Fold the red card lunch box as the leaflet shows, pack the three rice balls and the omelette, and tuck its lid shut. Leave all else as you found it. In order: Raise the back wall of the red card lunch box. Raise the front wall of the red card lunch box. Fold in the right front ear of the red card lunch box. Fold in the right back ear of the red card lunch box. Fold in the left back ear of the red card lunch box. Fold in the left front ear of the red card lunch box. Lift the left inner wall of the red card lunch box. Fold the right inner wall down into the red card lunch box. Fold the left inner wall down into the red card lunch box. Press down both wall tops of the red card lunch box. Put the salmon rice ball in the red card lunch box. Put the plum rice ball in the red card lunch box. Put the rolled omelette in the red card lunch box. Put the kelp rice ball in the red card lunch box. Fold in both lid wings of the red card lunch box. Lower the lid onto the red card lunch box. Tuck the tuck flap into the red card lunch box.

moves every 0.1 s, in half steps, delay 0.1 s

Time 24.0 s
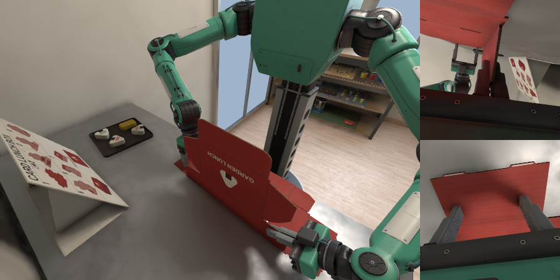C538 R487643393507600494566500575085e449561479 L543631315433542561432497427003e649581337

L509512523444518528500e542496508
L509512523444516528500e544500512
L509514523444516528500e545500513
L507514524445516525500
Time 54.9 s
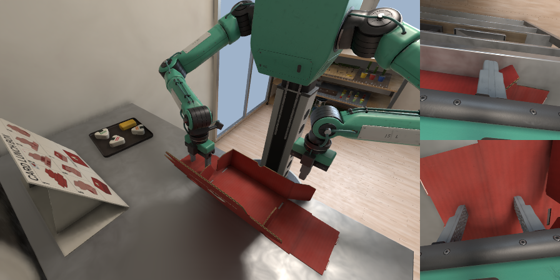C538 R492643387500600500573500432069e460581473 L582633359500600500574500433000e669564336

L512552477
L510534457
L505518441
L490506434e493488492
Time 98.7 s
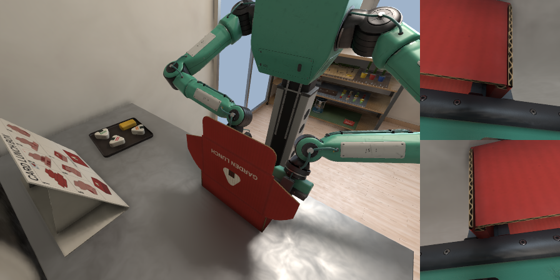C538 R509640376466587464572500431009e466582463 L553639333466587464572500431009e658569334

hold
R494534501498502504500
hold
R491524501495502507508 L499526498495500503508
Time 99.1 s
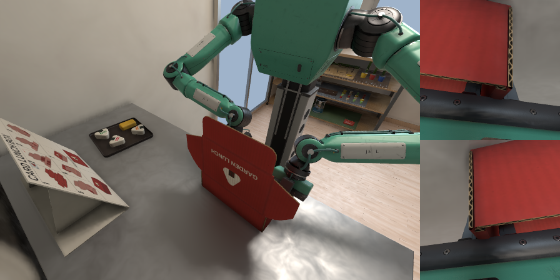C538 R509641376468588466572499431020e466582463 L553640334467588466572501431020e658569334

R491516501 L498516497
R493498500494500506503 L498498497493500504503
R493474500e492486498 L498472497e505488497
R500446504497500502500e487474494 L502444503497500502500e506474494
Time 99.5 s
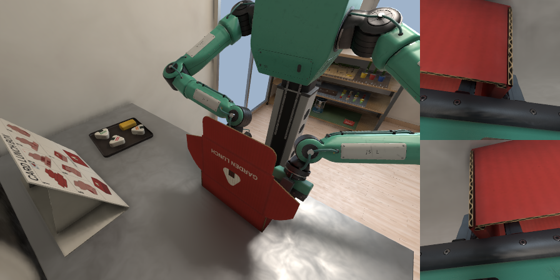C538 R508640376467588466572500431031e465581463 L553639334467588466572501431031e659568333

R515422519502500496500e488468491 L515422519504500495500e508464491
R525412532508500491504e487468494 L528414528511500491504e513458490
R526412538510498485500e484468500 L533412529516502491500e519452493
R524410546506496478515e474470519 L543410526521504492515
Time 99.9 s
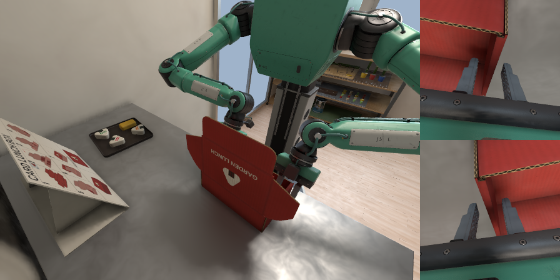C538 R511626379470590468572500431035e463576462 L556625336469590469572501431035e661562332

R516406560500492472500 L557406523528508500500
R509424555498492476500 L551422517524508505500
R505460532497496488500 L528458512512504505500
hold
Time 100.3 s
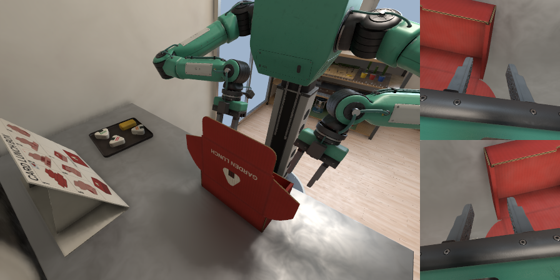C538 R515607389487594468574488434050e456570470 L566607340469594486569512429050e674550334

L499502498502500499500
hold
hold
hold
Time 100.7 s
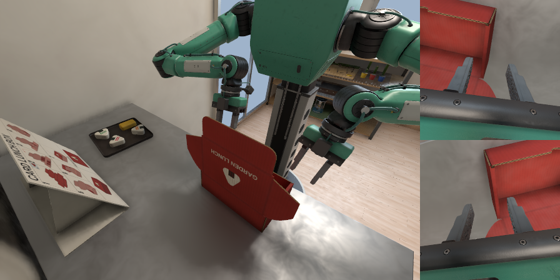C538 R515606389489594468574487434050e456570471 L567606340469594488569514429050e675549334

hold
R500502504 L502500503
R500502504 L502502503
R500500504
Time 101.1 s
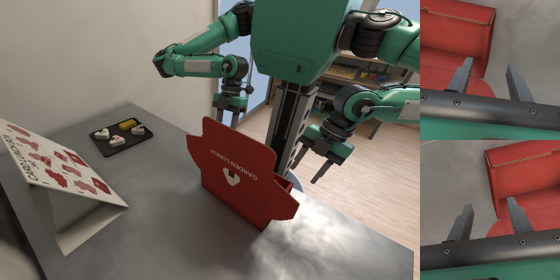C538 R515606390489594468574487434050e456570471 L567606341469594488569514429050e676549334

hold
L500498504
R495500507500500500504 L504498502500500500503
R464500530506498503500 L533492485502500496500
R428500555513498506507 L569486467504500495503
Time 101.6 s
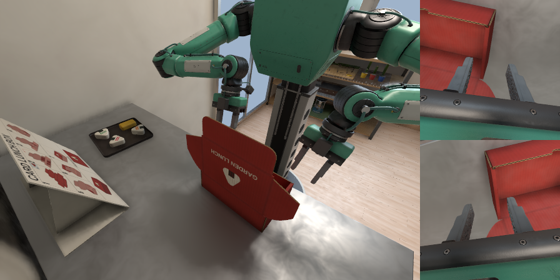C538 R515606391489594468574487434051e455570471 L568606341469594488569514429054e676549335

R411502570516498507500e461470580 L589480458506500494500
R409504571514498508503e464468585 L591480457508500493503
R407506567510498506500 L590480455507500492500
R405512564506498503504 L585482455505500493500
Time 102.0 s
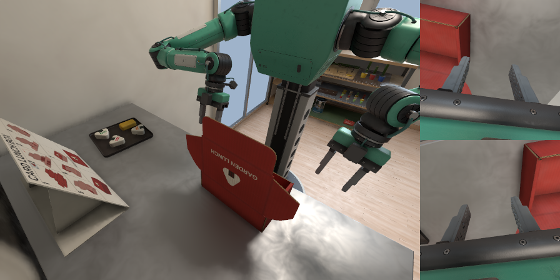C538 R498607404484596477576497435061e448565487 L584602332472596492569514429060e691540343

R407514563 L556488472
R408514560500498500504 L521494492
R406514561
R404514562500500500504e500470599
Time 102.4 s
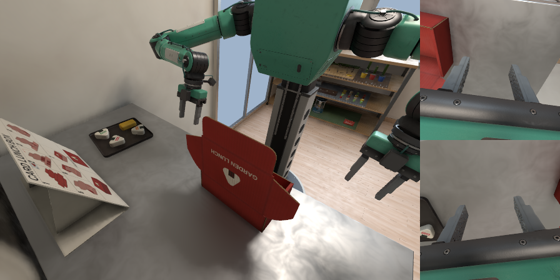C538 R478610417484597480577500436069e444560510 L596600326475597494570514430060e699535349

R408512560500498500500e504468590
R408512560501498502504e508470586
R408512560
R408512560500498500504
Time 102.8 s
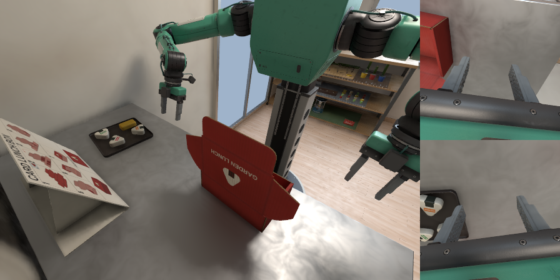C538 R457613430484597480578500437077e445554531 L596600326476597494570513430060e699535349

R408510560 L501500502502500499500
R408506560500498500504
R409502559
R413500557
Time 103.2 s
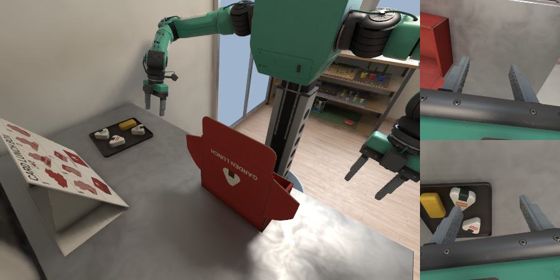C538 R437615443485597480579500438085e449549546 L596600326476597495570514430060e699535349

R443500537
R481500515
R499498503 L501500502
hold
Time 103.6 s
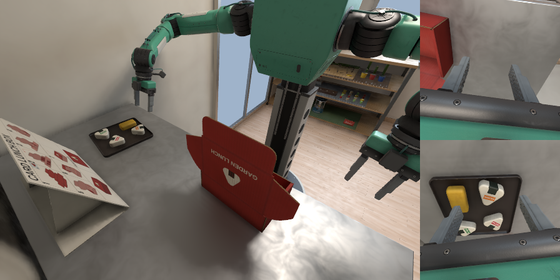C538 R425615451485597480579500438085e452546552 L596600326476597495570513430060e699535349

hold
hold
R503500501 L501498502
R503500498 L502498499
hold
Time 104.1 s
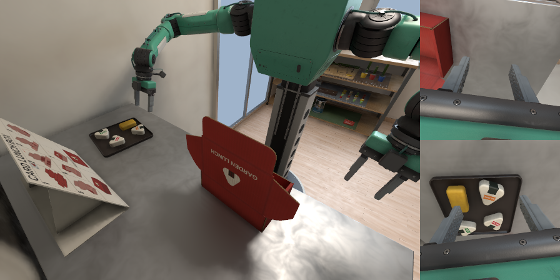C538 R425615451484597480579500438085e452546552 L596600326476597495570514430060e699535349

hold
hold
R487528485500498500497
R475556468e485524458
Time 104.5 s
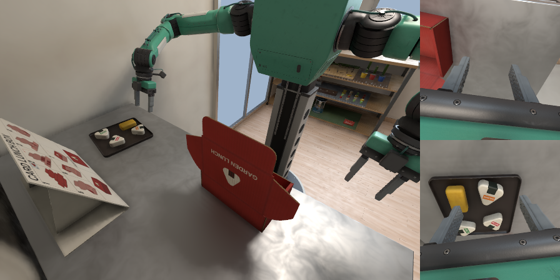C538 R425616450484597480579500438085e451546552 L596600325476597495570514430060e699535349

R472570463500498500500
R472564468498496501497 L500500500
R483562478
R489554485498500501497
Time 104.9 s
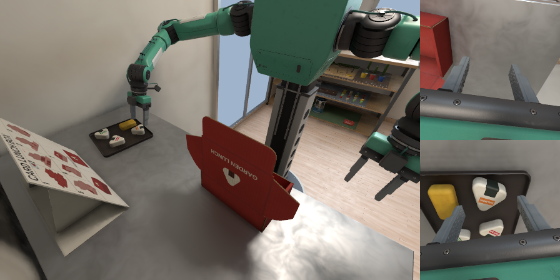C538 R418631443485597479580500440079e449552543 L596600325476597495570514430060e699535349

R493552492
R494546494
R498530497
hold
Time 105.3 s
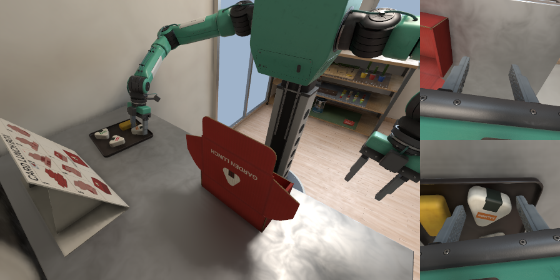C538 R417642441485597479580499440076e448558538 L596600325476597495570514430060e699535349

hold
R501496502500500500497
hold
R501498502500500500497
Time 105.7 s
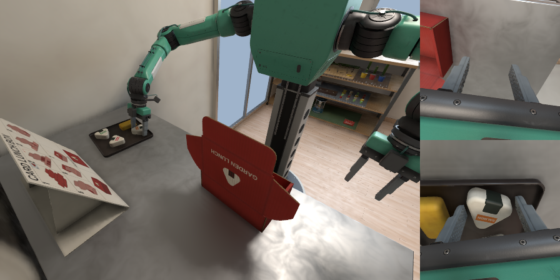C538 R417642441485597479580500440073e448559537 L596600325476597495570514430060e699535349

hold
R501498502500500500497
hold
R501498502500500500497
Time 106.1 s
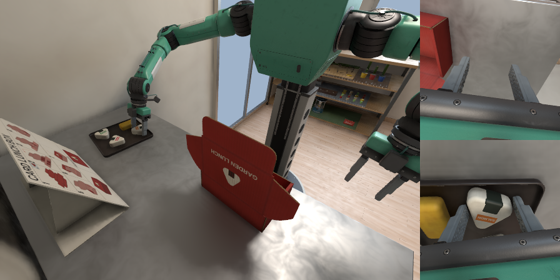C538 R417642441485597479580500440067e448558537 L596600325476597495570514430060e699535349

hold
R501498502501500502497
hold
R503498501500500500497
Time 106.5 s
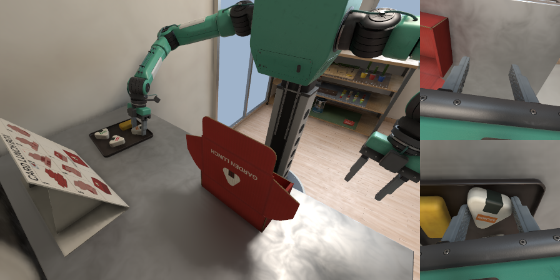C538 R417642441484597480580500440061e448559537 L596600325476597495570514430060e699535349

hold
R501498502500500500497
hold
R501500502500500500497
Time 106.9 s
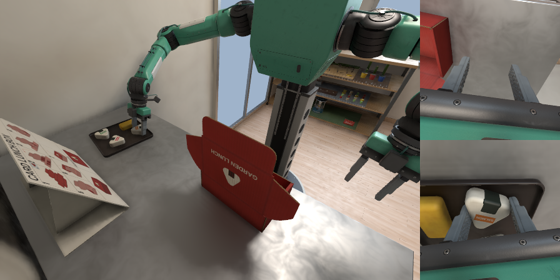C538 R417642441485597480580500440055e448559537 L596600325476597495570514430060e699535349

hold
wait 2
R500472500
R502444499
R512436493498500501500
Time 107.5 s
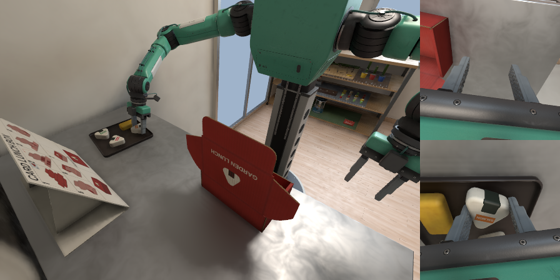C538 R417638441485597480580500440054e448558537 L596600325476597495570514430060e699535349

R530444487
R551456473e494492485
R571466459500502500500e491498473
R585474451e490506459
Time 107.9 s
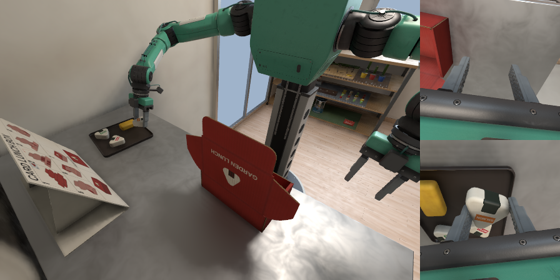C538 R425628436484597479580500440054e447555538 L596600325476597495570513430060e699535349

R591476450500502500500
R593478449500502500500
R593478449500502500500
R593476449500502500500
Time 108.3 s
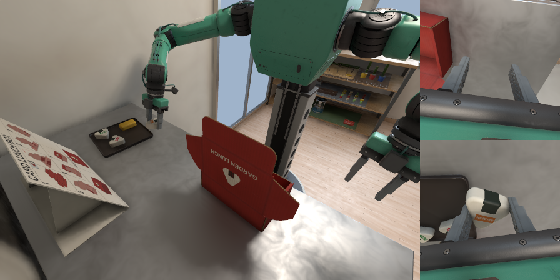C538 R444623425484597480579500438054e446557529 L596600325476597495570514430060e699535349

R593476449500502500500e494514430
R593478449499502498500
R593478449499502498500
R590478448500502500500
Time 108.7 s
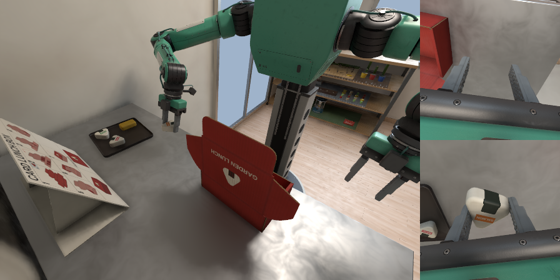C538 R466618411484597480578500437054e445562510 L596600325476597495570514430060e699535349

R590476448500502500500
R592478447500502500500e514512404
R588480445500502500500e520510398
R583484440500502500500e526512397
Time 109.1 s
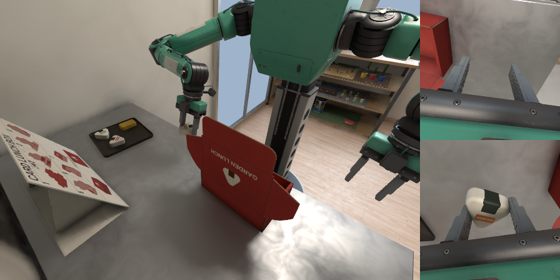C538 R485613399483597480577500436054e448565490 L596600325476597495570514430060e699535349

R579486436499502498500e533512400
R575488429499502498500e540508398
R570492425500502500500e544506401
R567496420498502501500e551506401
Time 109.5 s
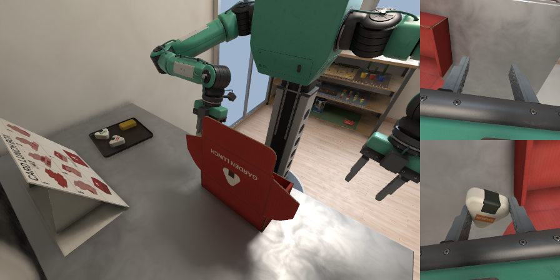C538 R501612383483597481575500434054e456567468 L596600325476597495570514430060e699535349

R563496417497502499500e554504409
R562496416499502498500e561500409
R562498416500502500500e565496412
R562498416498502501500e571496415
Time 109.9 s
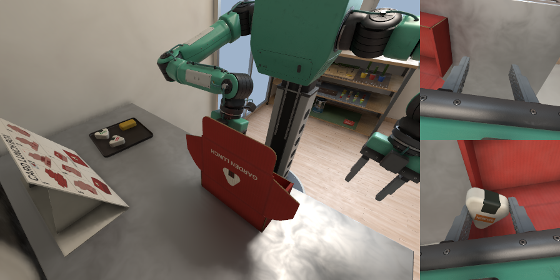C538 R513611366483597481574500433054e465567453 L596600325476597495570514430060e699535349

R562498416498502501500e574492420
R560500419e575490426
R555506424499502498500e576492435
R544522440
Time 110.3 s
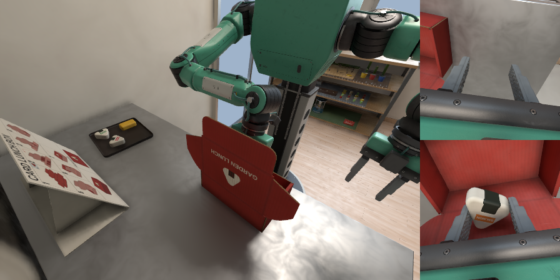C538 R526612348482597482573501432054e480565435 L596600325476597495570514430060e699535349

R534538455497502499500
R517556474
R507568489
R502574499
